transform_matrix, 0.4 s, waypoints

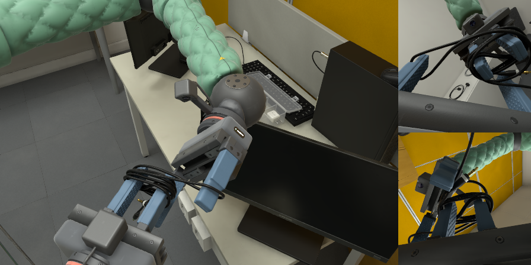R 587 158 596, 9 100 2, -100 9 4, 26. L 632 132 591, -10 -99 0, -65 7 -76, 105. Camera 742 -66 951, -25 65 -72, 95 31 -5
right matrix: -0.034 -0.995 0.089 0.587 0.019 0.088 0.996 0.158 -0.999 0.036 0.016 0.596; gripper: 0.026
left matrix: -0.752 -0.652 -0.101 0.632 0.075 0.067 -0.995 0.132 0.655 -0.756 -0.001 0.591; gripper: 0.105

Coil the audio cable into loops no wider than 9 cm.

right matrix: -0.034 -0.996 0.088 0.587 0.019 0.088 0.996 0.159 -0.999 0.035 0.016 0.596
left matrix: -0.358 -0.928 -0.100 0.614 0.035 0.093 -0.995 0.134 0.933 -0.360 0.000 0.574
